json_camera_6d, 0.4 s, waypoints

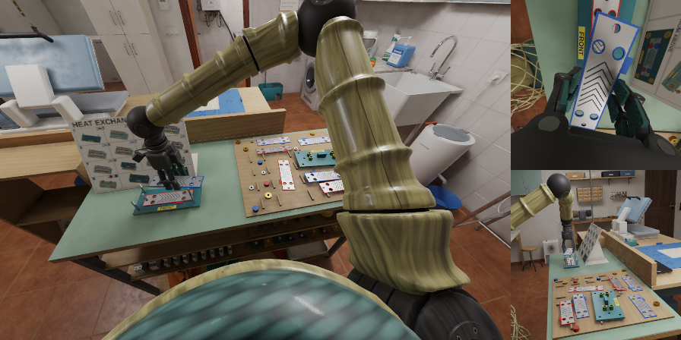R -293 34 626, 1 70 71, 3 -71 70, 55. Base. Head -19 46. Camera 597, 0 -70 -71
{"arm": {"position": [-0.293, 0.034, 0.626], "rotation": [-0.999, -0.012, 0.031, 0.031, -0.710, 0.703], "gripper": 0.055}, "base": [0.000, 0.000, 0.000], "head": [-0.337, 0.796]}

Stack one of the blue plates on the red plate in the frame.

{"arm": {"position": [-0.325, 0.053, 0.646], "rotation": [-0.986, 0.122, -0.112, -0.165, -0.707, 0.688], "gripper": 0.046}, "base": [0.000, 0.000, 0.000], "head": [-0.336, 0.796]}
